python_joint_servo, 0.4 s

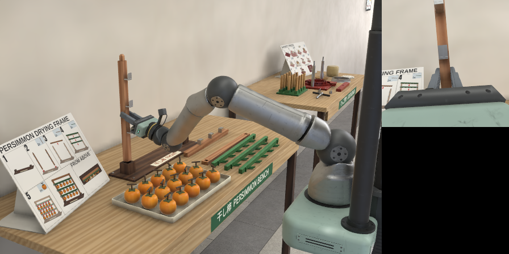R joints -22 61 -32 87 14 -71 20, 832 9 253, 94 0 35, 0 -100 0, 23. Torso joints 502. Base. Camera -226 1328 714, 48 -83 -29, -86 -50 0
arm.servo_j([-0.387, 1.057, -0.565, 1.523, 0.251, -1.231, 0.349])
arm.gripper.move(0.023)
torso.move(0.502)
base.move(0.000, 0.000, 0.000)

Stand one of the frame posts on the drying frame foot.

arm.servo_j([-0.382, 1.077, -0.558, 1.516, 0.259, -1.244, 0.347])
arm.gripper.move(0.001)
